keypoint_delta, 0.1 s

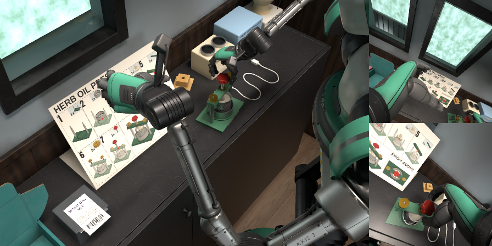R 130 972 1067, 0 100 0, -75 0 67, 54, tips 15 12 124, 23 82 125, 6 81 125, -10 40 65, -21 39 58. L -98 605 662, 15 55 82, 99 -6 -14, 96, tips 15 12 123, 21 -106 124, 4 -106 125, -13 -107 122, -28 -104 102. Base. Camera 1150, 0 75 66, 100 0 0

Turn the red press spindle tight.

R502500501507501533493501468t500504500i500496500m500496500r500500500l500500500 L500500500 B500500500
